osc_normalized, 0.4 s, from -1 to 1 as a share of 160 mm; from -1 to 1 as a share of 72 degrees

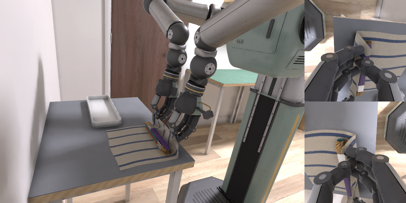R 446 -68 65, 19 4 -98, -98 -1 -19, 0, tips 0 -6 144, 23 -7 144, 0 8 150, -23 -4 145. L 447 77 66, 19 -3 -98, 98 3 19, 0, tips 0 9 146, 23 6 144, 0 -8 149, -23 3 145. Base. Camera 751 528 380, -38 -85 -36, -92 37 9

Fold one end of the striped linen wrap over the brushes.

[0.287, 0.010, -0.039, -0.021, 0.113, 0.014, 1.00, 0.000, 0.000, 0.000, 0.000, 0.000, 0.000, 0.000, 0.000, 0.000, 0.000, 0.000, 0.000, 0.271, 0.009, -0.042, 0.016, 0.115, 0.004, 1.00, 0.000, 0.000, 0.000, 0.000, 0.000, 0.000, 0.000, 0.000, 0.000, 0.000, 0.000, 0.000, 0.000, 0.000, 0.000]
